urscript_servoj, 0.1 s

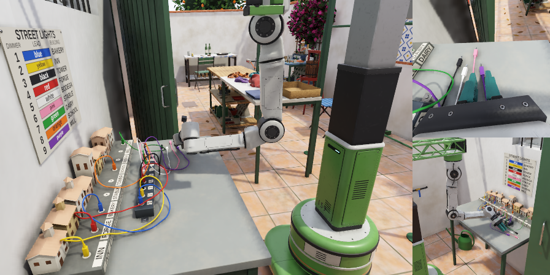R joints 26 -11 -12 94 -56 -62 -101, 662 -266 46, 22 -79 -57, -96 -27 -1, 21. Torso joints 591. Base. Camera 680 929 562, -12 -92 -38, -99 14 -3
servoj([0.4570, -0.1936, -0.2158, 1.6361, -0.9829, -1.0785, -1.7697])
rq_move(199)
set_torso([0.591])
set_base([0.000, 0.000, 0.0000])

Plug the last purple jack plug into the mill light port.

servoj([0.4680, -0.1627, -0.1887, 1.5842, -0.9744, -1.0348, -1.7730])
set_base([0.000, 0.000, 0.0003])
